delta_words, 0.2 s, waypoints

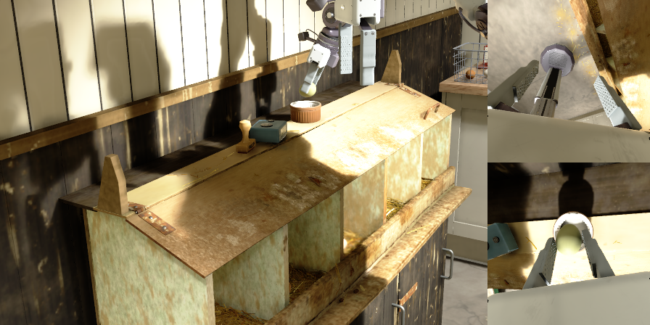R 166 402 1853, -38 91 17, 42 0 91, 45. L 189 224 1158, 0 100 0, -17 0 99, 104. Camera 854, -1 31 95, 100 4 0

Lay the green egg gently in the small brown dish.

R left 5 away 9 cw 1 close 3 L right 1 near 1 tipaway 0
